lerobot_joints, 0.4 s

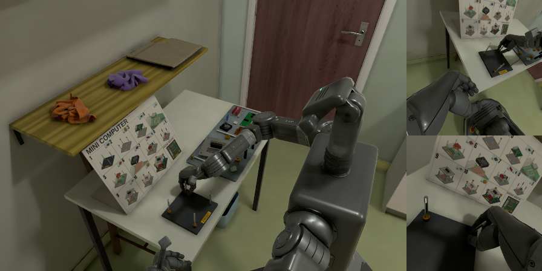R joints 69 26 -84 107 27 -85 96, 501 -33 27, 7 14 -99, 98 -21 4, 4, tips 15 34 124, 16 61 126, 7 45 65, -11 42 57, -22 41 52. L joints 37 88 -51 118 118 -47 22, 332 256 95, -42 -66 -62, -90 23 37, 20, tips 15 -29 124, 21 -64 125, 4 -64 125, -12 -65 122, -27 -67 109. Torso joints 248. Base. Camera 43 653 990, 37 -67 -64, -87 -49 0
{"right_j1.pos": 69.0, "right_j2.pos": 25.9, "right_j3.pos": -84.1, "right_j4.pos": 106.6, "right_j5.pos": 26.9, "right_j6.pos": -84.5, "right_j7.pos": 95.6, "right_grip.pos": 4, "right_thumb_x.pos": 15.3, "right_thumb_y.pos": 34.0, "right_thumb_z.pos": 124.3, "right_index_x.pos": 15.7, "right_index_y.pos": 61.4, "right_index_z.pos": 125.5, "right_middle_x.pos": 6.8, "right_middle_y.pos": 44.9, "right_middle_z.pos": 64.8, "right_ring_x.pos": -10.5, "right_ring_y.pos": 42.2, "right_ring_z.pos": 57.2, "right_little_x.pos": -21.8, "right_little_y.pos": 41.5, "right_little_z.pos": 51.7, "left_j1.pos": 37.0, "left_j2.pos": 87.8, "left_j3.pos": -50.5, "left_j4.pos": 118.3, "left_j5.pos": 118.5, "left_j6.pos": -46.8, "left_j7.pos": 21.6, "left_grip.pos": 20, "left_thumb_x.pos": 15.3, "left_thumb_y.pos": -29.3, "left_thumb_z.pos": 124.3, "left_index_x.pos": 20.9, "left_index_y.pos": -64.0, "left_index_z.pos": 125.1, "left_middle_x.pos": 4.1, "left_middle_y.pos": -63.9, "left_middle_z.pos": 125.5, "left_ring_x.pos": -12.4, "left_ring_y.pos": -64.8, "left_ring_z.pos": 121.7, "left_little_x.pos": -27.4, "left_little_y.pos": -66.9, "left_little_z.pos": 109.1, "t1.pos": 248.2, "forward.pos": 0.0, "left.pos": 0.0, "turn_left.pos": 0.0}

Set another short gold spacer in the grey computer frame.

{"right_j1.pos": 69.0, "right_j2.pos": 25.9, "right_j3.pos": -84.2, "right_j4.pos": 106.5, "right_j5.pos": 26.9, "right_j6.pos": -84.5, "right_j7.pos": 95.6, "right_grip.pos": 12, "right_thumb_x.pos": 14.3, "right_thumb_y.pos": 27.1, "right_thumb_z.pos": 124.2, "right_index_x.pos": 14.8, "right_index_y.pos": 63.9, "right_index_z.pos": 125.6, "right_middle_x.pos": 6.8, "right_middle_y.pos": 43.9, "right_middle_z.pos": 68.0, "right_ring_x.pos": -10.5, "right_ring_y.pos": 40.9, "right_ring_z.pos": 63.4, "right_little_x.pos": -20.8, "right_little_y.pos": 38.4, "right_little_z.pos": 55.9, "left_j1.pos": 37.0, "left_j2.pos": 87.8, "left_j3.pos": -50.5, "left_j4.pos": 118.3, "left_j5.pos": 118.5, "left_j6.pos": -46.8, "left_j7.pos": 21.7, "left_grip.pos": 20, "left_thumb_x.pos": 15.3, "left_thumb_y.pos": -29.5, "left_thumb_z.pos": 124.3, "left_index_x.pos": 20.9, "left_index_y.pos": -63.7, "left_index_z.pos": 125.6, "left_middle_x.pos": 4.1, "left_middle_y.pos": -63.8, "left_middle_z.pos": 125.5, "left_ring_x.pos": -12.4, "left_ring_y.pos": -65.3, "left_ring_z.pos": 121.7, "left_little_x.pos": -27.3, "left_little_y.pos": -66.7, "left_little_z.pos": 109.0, "t1.pos": 248.1, "forward.pos": 0.0, "left.pos": -0.1, "turn_left.pos": 0.0}
